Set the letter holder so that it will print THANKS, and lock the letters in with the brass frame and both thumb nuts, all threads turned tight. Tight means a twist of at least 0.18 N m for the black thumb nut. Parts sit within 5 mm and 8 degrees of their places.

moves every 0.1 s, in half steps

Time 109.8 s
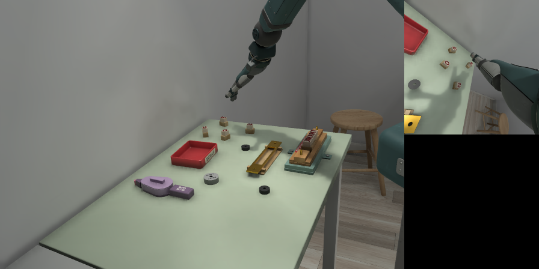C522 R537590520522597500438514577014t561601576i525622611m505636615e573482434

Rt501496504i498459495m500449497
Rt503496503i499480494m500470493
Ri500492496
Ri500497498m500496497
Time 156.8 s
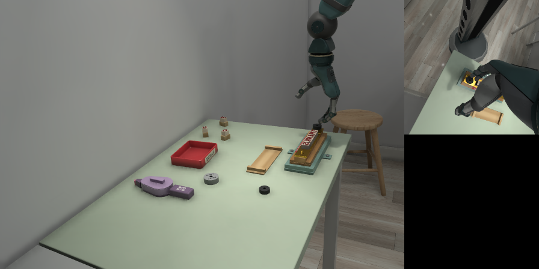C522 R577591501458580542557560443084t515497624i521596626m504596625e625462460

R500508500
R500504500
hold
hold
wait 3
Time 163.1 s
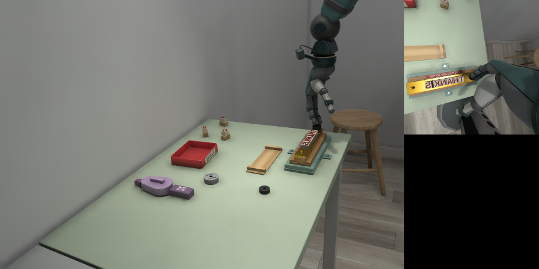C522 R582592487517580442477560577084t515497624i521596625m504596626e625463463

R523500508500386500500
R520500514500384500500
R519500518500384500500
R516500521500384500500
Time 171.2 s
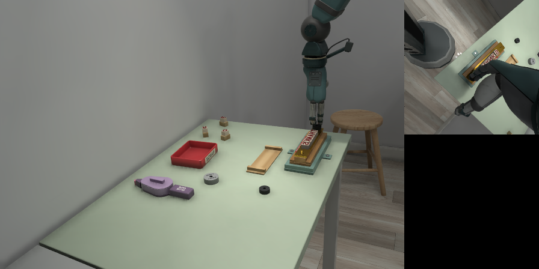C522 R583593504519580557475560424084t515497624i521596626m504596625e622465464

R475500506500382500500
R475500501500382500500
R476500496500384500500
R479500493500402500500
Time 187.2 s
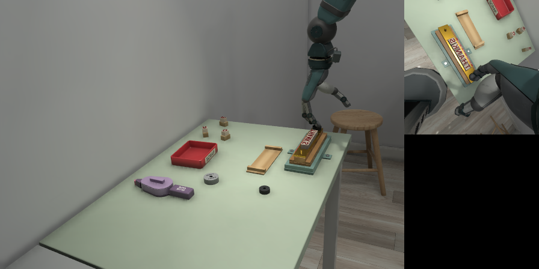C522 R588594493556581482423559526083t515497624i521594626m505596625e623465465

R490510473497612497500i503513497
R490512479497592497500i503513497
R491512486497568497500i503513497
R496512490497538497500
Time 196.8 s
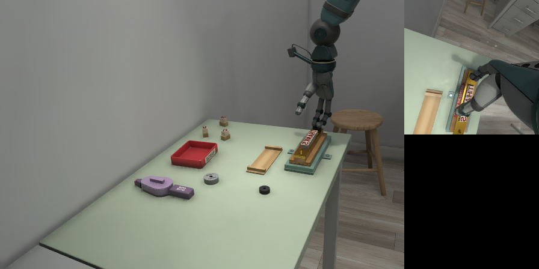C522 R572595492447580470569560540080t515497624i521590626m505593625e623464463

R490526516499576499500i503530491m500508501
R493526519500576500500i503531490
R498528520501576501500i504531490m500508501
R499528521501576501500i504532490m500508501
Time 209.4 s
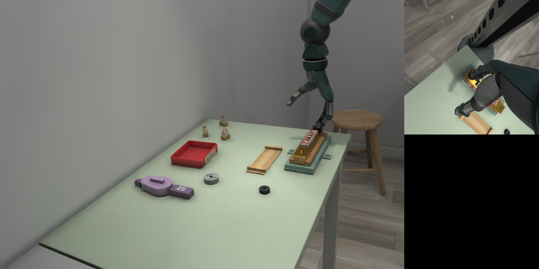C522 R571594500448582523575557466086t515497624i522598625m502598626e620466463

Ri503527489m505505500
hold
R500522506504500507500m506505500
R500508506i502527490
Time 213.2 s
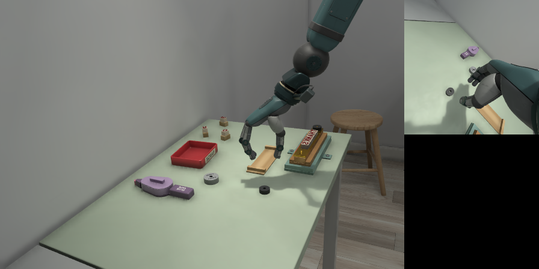C522 R532596440502600490402504520042t515519625i521575625m504576625e608469440

R485514441527446509500
R494526466514472505500
R497536486506490503500
R500536494
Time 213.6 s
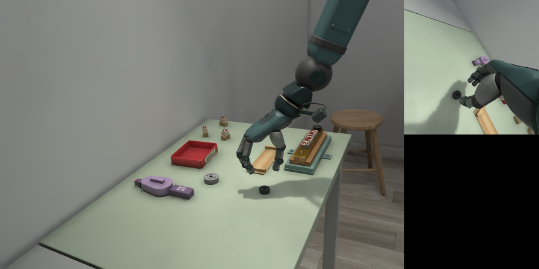C522 R531602435500600501400500502042t515519625i521575625m504576625e604472437

R500526497
R500512497
hold
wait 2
R501500501500500500500
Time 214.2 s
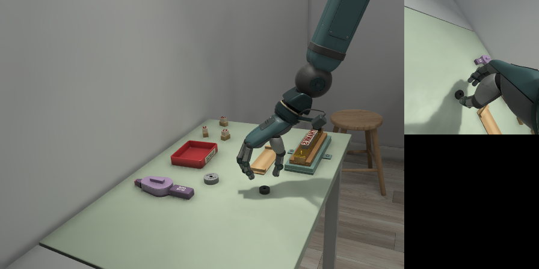C522 R531604435500600500400500503042t515519625i521575625m504576625e601474436

hold
R500500500
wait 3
R500510500
R500522500
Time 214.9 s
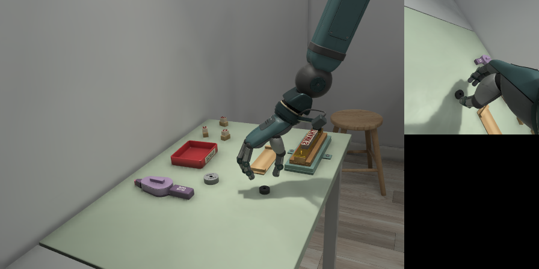C522 R531605435500600500400500503042t515519625i521575625m504576625e601475436

R500538500
R500546500
R500540500
R500526500
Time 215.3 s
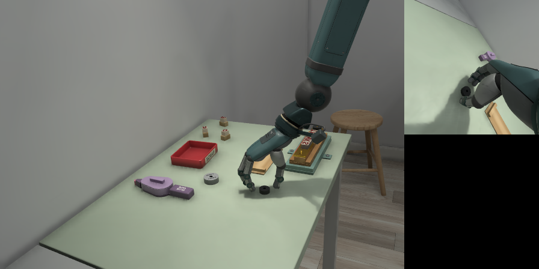C522 R531613435500600500400500503042t515519625i521575625m504576625e596480437

R501512501
hold
R500504500
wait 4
Rt500506500i500495500m500495500
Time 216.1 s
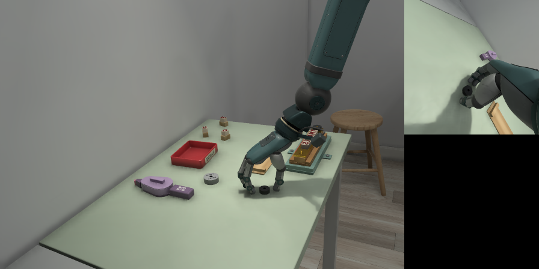C522 R531615435500600500400500503042t515518625i521575625m504575625e595481437

hold
Ri500495500m500495500
Rt500506500i500495500m500495500
Rt500506500i500495500m500495500
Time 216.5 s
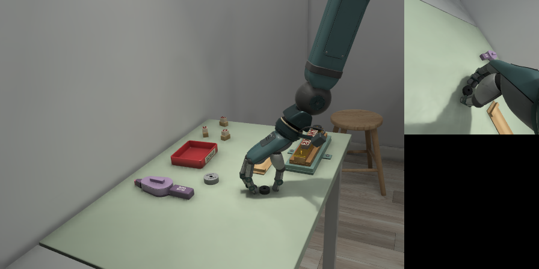C522 R531614435500600500400500503032t515521625i521568626m504569625e595481437

Rt500506500i500495500m500495500
Rt500507499i500495500m500495500
Rt500508499i500495500m500495500
Rt500508499i500494500m500495500
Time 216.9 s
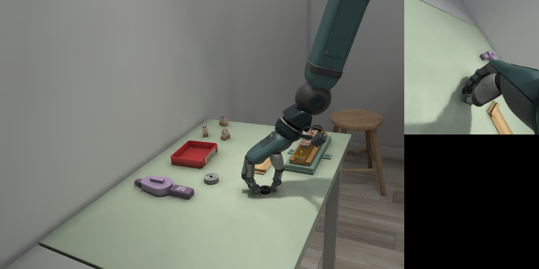C522 R531614435500600500400500503022t515526625i521563626m504563625e595481437

Ri500494500m500495500
Rt500502499i500498499m500499499
Rt501509498i500495498m500498499
Rt502517495i499490496m500496497
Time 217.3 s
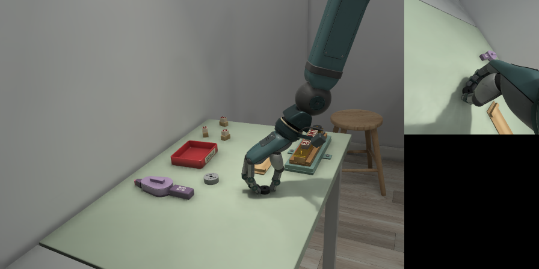C522 R531615435500600500400500503019t515527624i521561625m504562625e595481437

Rt502521493i499487495m500494497
Rt502520494i499488496
Ri499488496m500493498
hold
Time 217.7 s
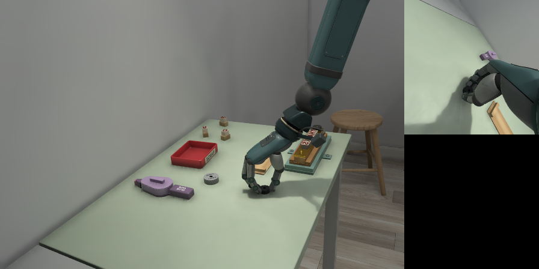C522 R531615435500600500400500503017t515529624i521560625m504561625e595481437

hold
hold
R501490501
R501472501
R500442500t501516495i499490496m501494497
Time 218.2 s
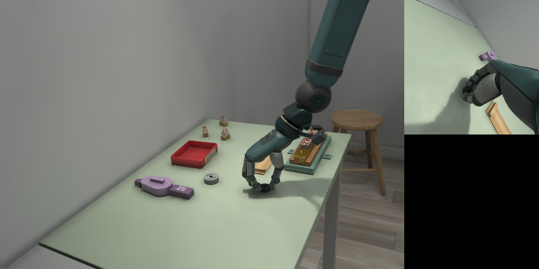C522 R531612435500600500400500503017t515529624i521560625m503561625e597480437

R503422503t500513497i500492497m501495498
R513422515500504500500
R528436532500508500500
R551462554500514500500t501514496
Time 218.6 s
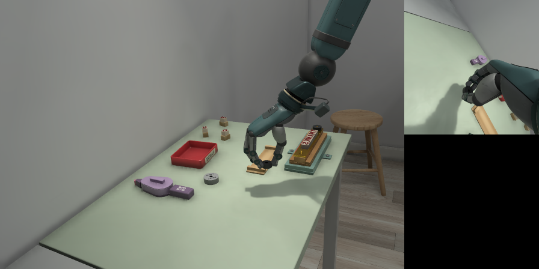C522 R534597438499600500400499505017t515528624i522560625m504561625e607469438

R569484572501518499500
R582498579501520499500t501515496i499491497
R586502575501520499500t501517495i499490497
R579502562500518500500t502519494i499489496m500493497
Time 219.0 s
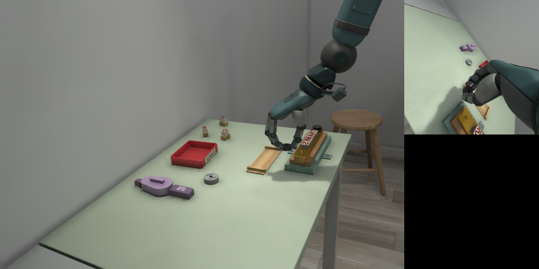C522 R549595452500600500402500519017t515528624i522560625m504561625e616463443

R565506548500516500500t502520494i499488496
R540516533501510499500
R519522518501504499500m501493497
R507518507
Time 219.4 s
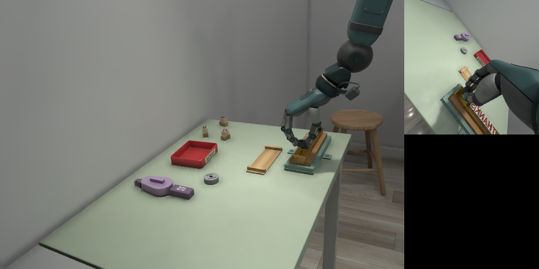C522 R559598459500600500403500526016t515529624i522560625m503561625e617463447

hold
hold
hold
hold
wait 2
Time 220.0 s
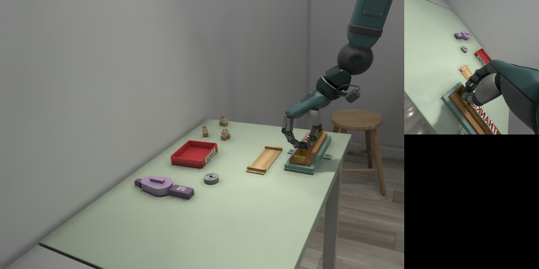C522 R559599459500600500403500526017t515529624i522560625m504561625e617463447

R497504500
R497508500
R497510500
R499510499
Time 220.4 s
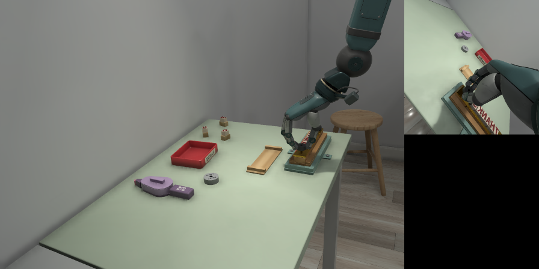C522 R558600459500600500403500526017t515529624i522560625m504561625e615464448

R499508499
R500504497
R501502499
R501502499500500500500
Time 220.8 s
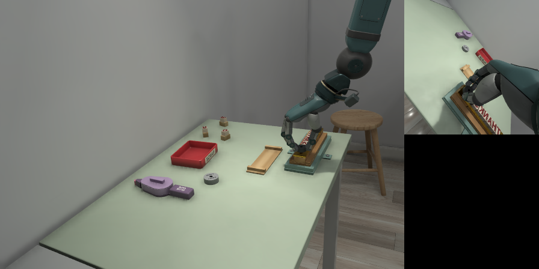C522 R559601459500600500403500526017t515529624i522560625m504561625e614465448

R503502500
hold
R501502501
hold
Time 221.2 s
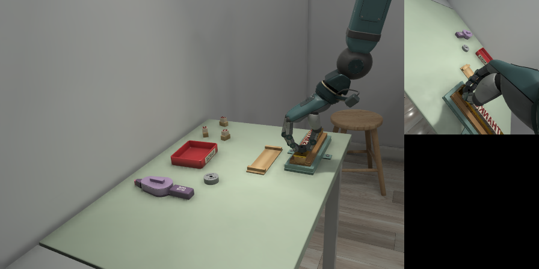C522 R559602459500600500403500526017t515529624i522560625m504561625e614465448

R499502501
hold
R497500500
hold
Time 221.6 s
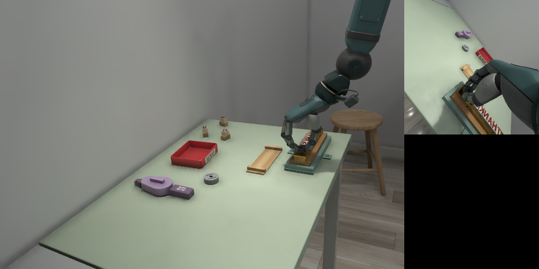C522 R558602459500600500403500526017t515529624i522560625m504561625e614465448

R499504499
R501506499
R501506499
R500504500
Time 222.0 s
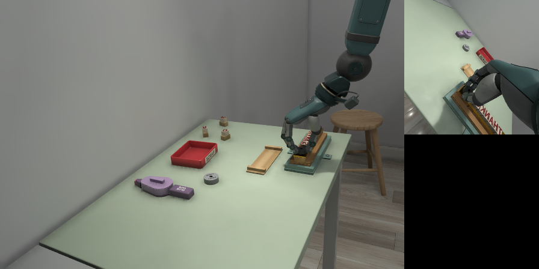C522 R559603459500600500403500526016t515529624i522559625m504561625e613466448

R500502500
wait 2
Rt501510497i499494498m500496498
Rt500501500i500500501m500499500
Rt500498500i500502500m500502500
Rt500496500i500504500m500504500
Rt500490500i500513499m500511500
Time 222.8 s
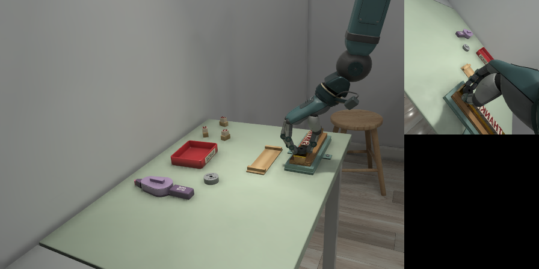C522 R559603459500600500403500526023t515526624i522563625m504564625e613466448

Rt501488500i500517500m501514500
Rt501494500i499512500m500510500
Ri499504500m500504500
hold
Rt500501500
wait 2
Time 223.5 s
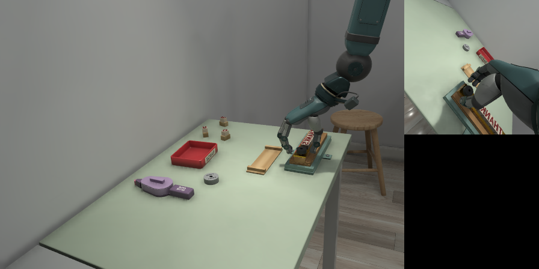C522 R559603459500600500403500526042t515518624i521576625m504575625e613466448

R500488500t500488500i500511500m500512500
R500476500t500479500i500520500m500521500
R501470501t500481500
R501472501503494497500
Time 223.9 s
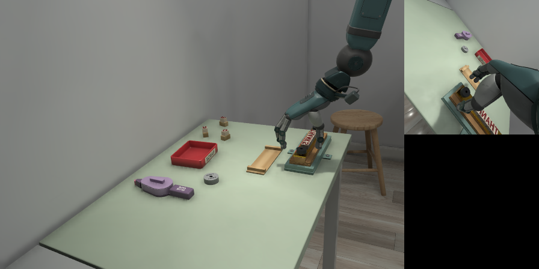C522 R559599459500600500403500526077t515501625i521593626m504593626e616464447

R503482503514476488500
R504490504526456481500
R504490507536434474500
R503488508542420468500
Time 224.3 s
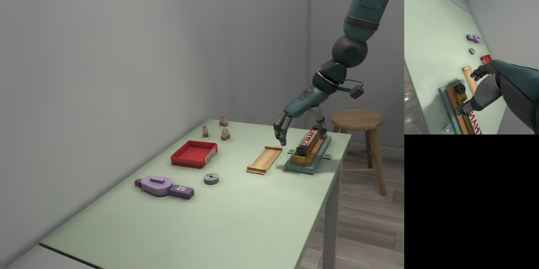C522 R560596461509598519400510498084t515497624i521595625m504596625e620461446

R504488510543410467500
R502488510540406467500
R499488510538402467500
R497488509535402470500
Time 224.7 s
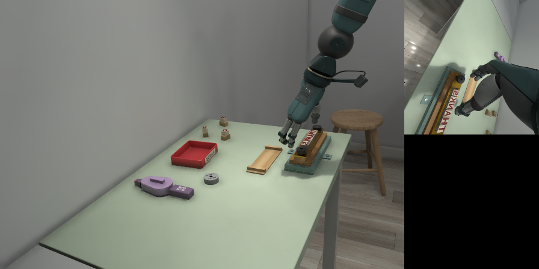C522 R560593464507585553427540445084t515497624i521595625m504596625e621461444

R496488507531400471500
R493488504528400471500
R492490503523400473500
R493492502519400474500
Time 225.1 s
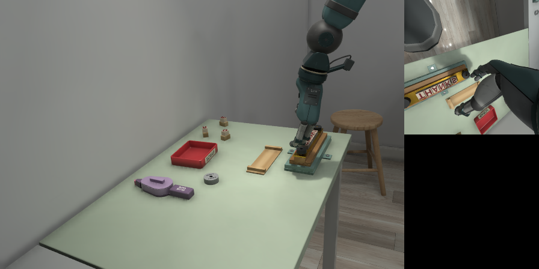C522 R558590465479574564488563423084t515497624i521595625m504596625e620461443

R493494499516398474500
R493496499511398474500
R491496497507400476500
R493498496504406479500
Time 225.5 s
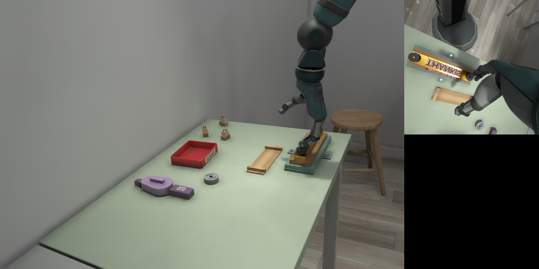C522 R555589464451575544551566444084t515497624i521595625m504596625e618462443

R496502496501426484500
R496506496500450489500
R497510497500474494500
R499512499
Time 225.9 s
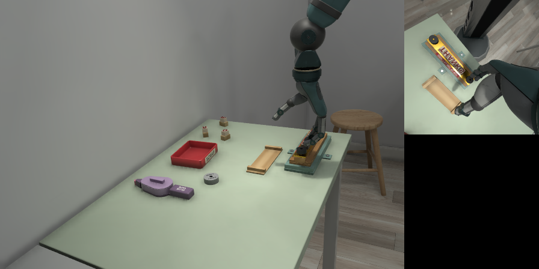C522 R554590462444580523574560470084t515497624i521595625m504596625e616463444

R500508500
R500504500500500500500
hold
hold
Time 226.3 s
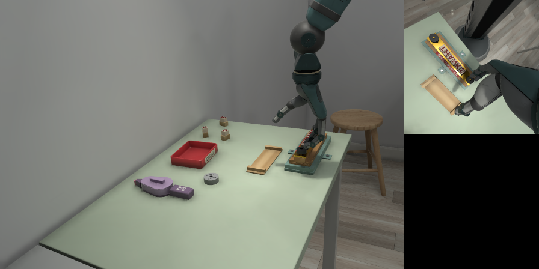C522 R554592462444580522574560470084t515497624i521595625m504596625e615464444

hold
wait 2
R489500503
R479504508
R482508507
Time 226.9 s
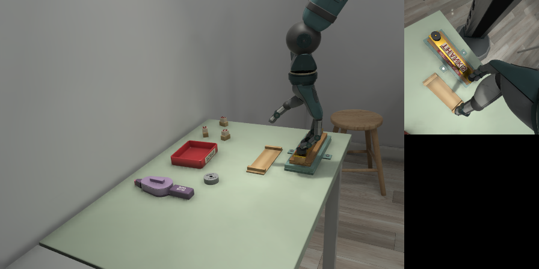C522 R551592463444580522574560470084t515497624i521595625m504596625e614465445

R493512504500502500500
R501512501500504500500
R503510503500514500500
R506508508500546500500i500502500
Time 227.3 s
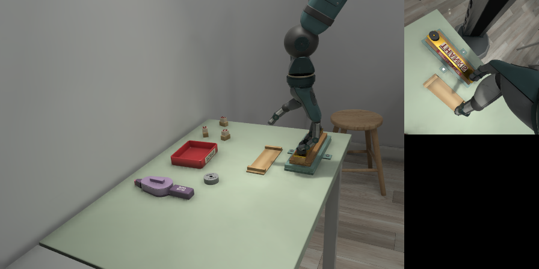C522 R552594464447580527572560464082t515497624i521593626m504595625e612466445

R510508515500582500500
R517506517501604501500i500505499
R522506515501614501500i500506499m501502500
R526506511501618501500i500507499
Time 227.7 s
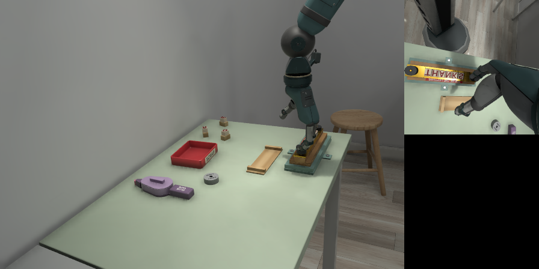C522 R557594468479580556528560425081t515497624i521592626m504595625e611467446

R528506505500618500500i500507499
R528508499500618500500i500508499m501502501
R528508494500618500500i501509499
R525508488500618500500
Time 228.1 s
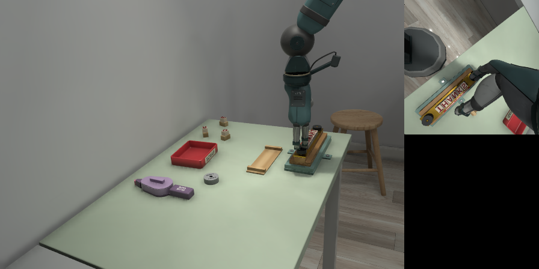C522 R564594467528580553463560429082t515497624i521593626m504596625e612467447

R522508483500618500500i501510498
R518508478500616500500
R515508476500616500500i501511497m500502500
R509508473499616499500i501512497
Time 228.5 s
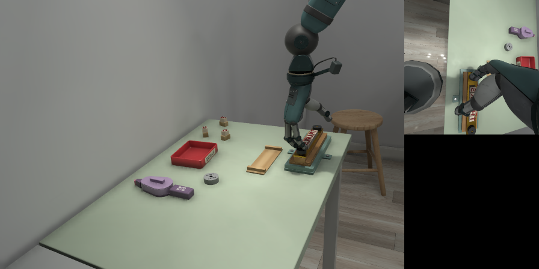C522 R568594462555580522425559472082t515497624i521593626m505595625e613466448

R504508473499616499500m500503500
R497508475499614499500i501512498
R491508475499614499500
R487508476497614497500i501512497
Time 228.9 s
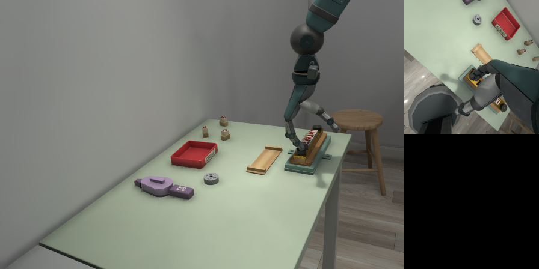C522 R566594454550581468431559543083t515497624i521594626m505596625e614465448

R483508481497612497500i501513497m499502501
R478508485497612497500
R477508489497612497500i501513497
R476510493497612497500m499503500
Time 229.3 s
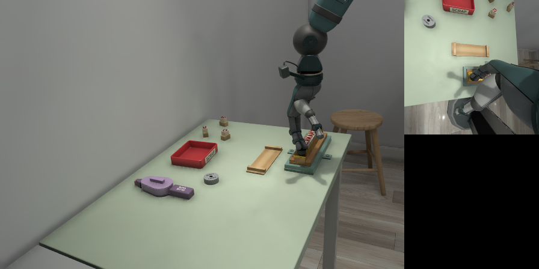C522 R560593451512580442482560578083t515497624i521595625m504596626e615464447

R476510499497612497500
R476510505498612496500
R478510509498612496500
R480510515499612499500i501513497
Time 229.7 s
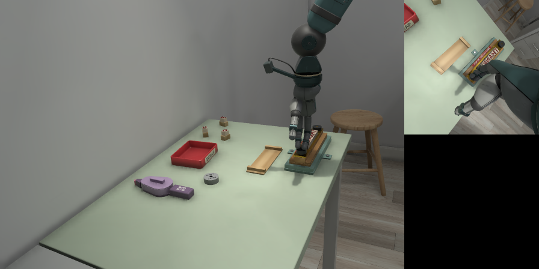C522 R553593452467580450544560567083t515497624i521595625m504596626e614465445

R483510517500612500500
R488510521499614499500m499503499
R492510523499610499500
R498512520499590499500
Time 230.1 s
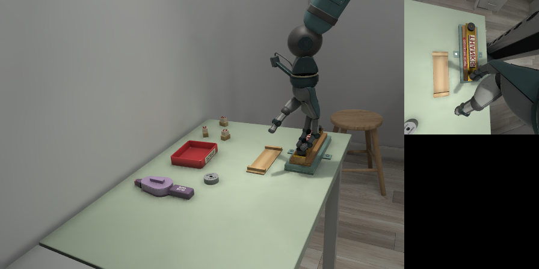C522 R550593458441580487578560517084t515497624i521595625m503597625e613465445

R500510514500566500500m500501500
R502510507500538500500
hold
hold
